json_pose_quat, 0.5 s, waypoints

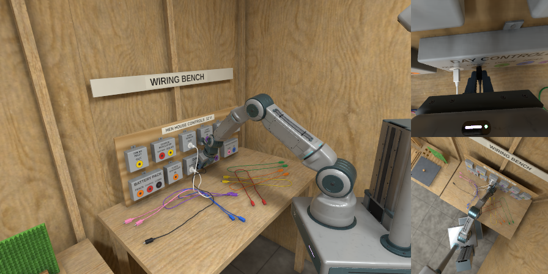R 603 -459 76, 43 -37 -83, -65 -76 0, 12. Base. Camera 445 765 658, 9 -95 -31, -100 -8 -5
{"arm": {"position": [0.603, -0.459, 0.076], "rotation": [0.102, 0.897, -0.330, 0.277], "gripper": 0.012}, "base": [0.000, 0.000, 0.000]}

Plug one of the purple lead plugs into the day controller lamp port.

{"arm": {"position": [0.601, -0.459, 0.078], "rotation": [0.102, 0.896, -0.330, 0.278], "gripper": 0.031}}
